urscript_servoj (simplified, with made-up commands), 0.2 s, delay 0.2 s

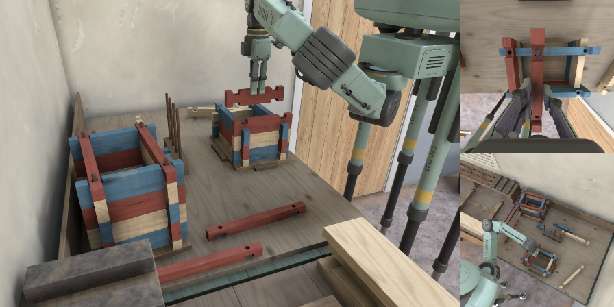R joints -29 115 61 117 -127 -101 -97, 496 -220 1048, 0 1 -100, -2 -100 -1, 19. Torso joints 617. Base. Camera 923 672 1340, -32 -82 -47, -93 36 1
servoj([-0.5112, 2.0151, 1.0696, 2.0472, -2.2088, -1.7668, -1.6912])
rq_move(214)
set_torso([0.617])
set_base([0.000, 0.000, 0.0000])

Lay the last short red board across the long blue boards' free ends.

servoj([-0.1821, 2.0035, 1.1969, 1.8487, -2.0977, -1.7741, -1.7950])
rq_move(235)
set_torso([0.616])
